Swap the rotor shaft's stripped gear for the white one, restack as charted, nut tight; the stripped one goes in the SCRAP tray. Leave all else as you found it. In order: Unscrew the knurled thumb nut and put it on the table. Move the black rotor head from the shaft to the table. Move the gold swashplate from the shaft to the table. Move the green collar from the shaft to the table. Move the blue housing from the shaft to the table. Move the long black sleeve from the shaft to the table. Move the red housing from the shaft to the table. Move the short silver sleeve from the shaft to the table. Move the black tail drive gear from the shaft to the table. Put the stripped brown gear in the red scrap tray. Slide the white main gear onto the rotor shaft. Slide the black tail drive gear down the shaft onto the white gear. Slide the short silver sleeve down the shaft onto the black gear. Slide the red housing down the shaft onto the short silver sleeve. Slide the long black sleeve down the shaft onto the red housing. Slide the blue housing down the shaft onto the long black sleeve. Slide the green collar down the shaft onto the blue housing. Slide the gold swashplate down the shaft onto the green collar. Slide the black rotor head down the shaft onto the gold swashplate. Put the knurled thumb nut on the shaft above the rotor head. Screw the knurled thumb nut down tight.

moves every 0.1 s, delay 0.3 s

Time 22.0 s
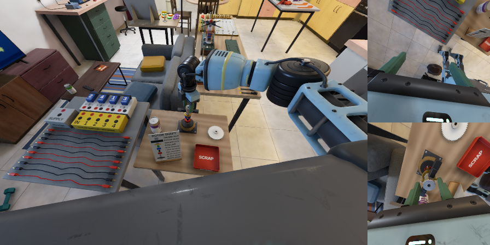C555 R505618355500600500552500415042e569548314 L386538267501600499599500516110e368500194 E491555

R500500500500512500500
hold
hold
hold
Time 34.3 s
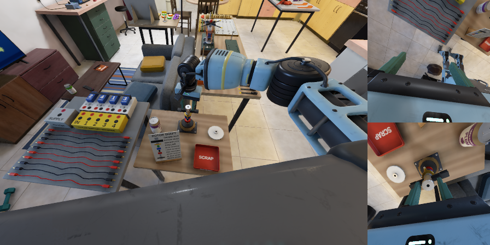C555 R505617355500600500407500536042e569548314 L386538267501600499599500516110e368500194 E491555

R500500500501556500500
R500500500500557500500
R500500500500557500500
R500500500500556499500
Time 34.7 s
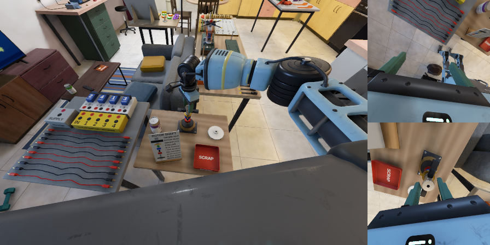C555 R505617355500600500455500589042e569547314 L386538267501600499599500516110e368500194 E491555

R500500500500556499500
R500500499500556500500
R500500500501556500500
R500500500501557499500
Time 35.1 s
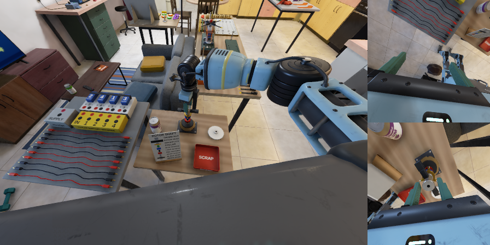C555 R505617355500600500547500588042e569547314 L386538267501600499599500516110e368500194 E491555

R500500500500557500500e500497500
R500500500500556500500
R500500500500556499500
R500501500500556499500
